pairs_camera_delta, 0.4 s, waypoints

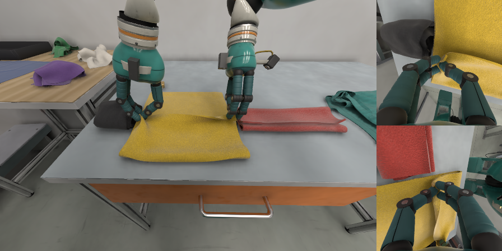R 113 -30 309, -1 97 24, 1 24 -97, 0, tips 0 -12 144, 12 1 146, -12 1 145. L -116 -31 305, -23 72 65, 97 16 17, 0, tips 0 8 145, 12 -6 147, -12 -4 147. Base. Head 0 43. Camera 400, 0 -73 -68

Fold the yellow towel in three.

R: position x=-1 y=-2 z=+27 rotation rx=-4.4 ry=+0.3 rz=-0.3 thumb thumb_x=+0 thumb_y=+24 thumb_z=-14 index index_x=+0 index_y=-20 index_z=-12 middle middle_x=+0 middle_y=-17 middle_z=-10 | L: position x=+1 y=-4 z=+25 rotation rx=+0.4 ry=-1.8 rz=+2.0 thumb thumb_x=+0 thumb_y=-27 thumb_z=-17 index index_x=+0 index_y=+23 index_z=-12 middle middle_x=+0 middle_y=+22 middle_z=-12 | base forward=+0 left=+1 turn_left=+0.0 | head pan=+0.0 tilt=-0.1
